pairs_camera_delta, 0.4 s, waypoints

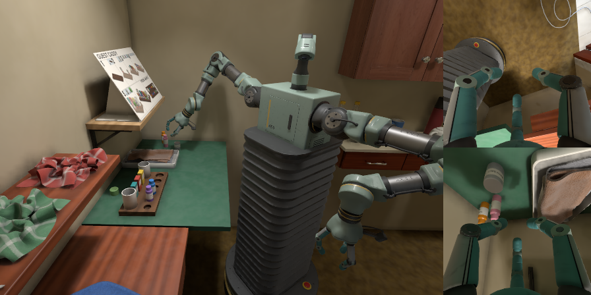R -308 -99 1517, -63 65 42, -53 4 -85, 39, tips 0 -28 146, 24 14 146, -23 14 146. L 352 331 751, -4 90 43, 8 43 -90, 60, tips 0 38 146, 33 -19 146, -33 -19 146. Base. Camera 1511, 4 -90 -43

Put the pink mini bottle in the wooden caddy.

R: position x=-41 y=-15 z=+76 rotation rx=+0.0 ry=+0.9 rz=+0.6 thumb thumb_x=+0 thumb_y=+1 thumb_z=+0 index index_x=+0 index_y=+0 index_z=+0 middle middle_x=+0 middle_y=-1 middle_z=+0 | L: position x=+0 y=+0 z=+0 rotation rx=+0.0 ry=+0.0 rz=+0.1 grip=-1 thumb thumb_x=+0 thumb_y=+0 thumb_z=+0 index index_x=+0 index_y=+0 index_z=+0 middle middle_x=+0 middle_y=+0 middle_z=+0 | base forward=+0 left=+0 turn_left=+0.0
